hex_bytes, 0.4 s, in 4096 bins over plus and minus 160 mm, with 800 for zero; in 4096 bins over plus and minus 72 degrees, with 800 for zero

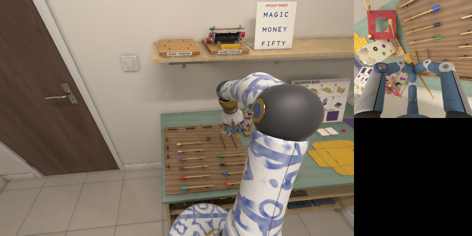R 280 543 488, 38 92 3, -71 28 64, 3, tips 0 -8 133, 10 6 133, -8 3 133. Base. Head -2 43. Camera 1564, 0 68 73, 100 0 0

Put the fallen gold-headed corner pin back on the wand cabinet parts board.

80494E79787A77B6C0FFF800800800800800800800800800800800800800800
